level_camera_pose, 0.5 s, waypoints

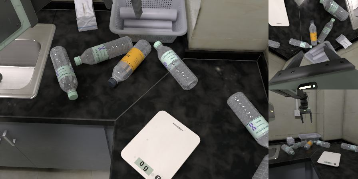R -28 502 606, 18 95 26, -89 5 46, 86. Camera 820, 0 84 55, 100 -1 0
R493626401518595526411505546086

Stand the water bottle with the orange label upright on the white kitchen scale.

R494625405520594528418500557086
